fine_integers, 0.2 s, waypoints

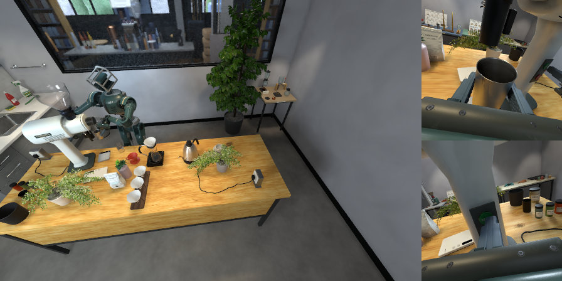R 628 -61 241, 93 35 -8, 35 -94 1, 0. L 461 127 246, 97 13 -22, 14 -99 3, 57. Base. Camera 1212 1520 1274, -68 -21 -70, -29 96 0
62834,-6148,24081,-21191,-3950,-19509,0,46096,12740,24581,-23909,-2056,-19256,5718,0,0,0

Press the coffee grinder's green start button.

62811,-6141,24093,-21195,-3947,-19511,11,47440,14970,22228,-23865,-2165,-18587,4735,1,10,0
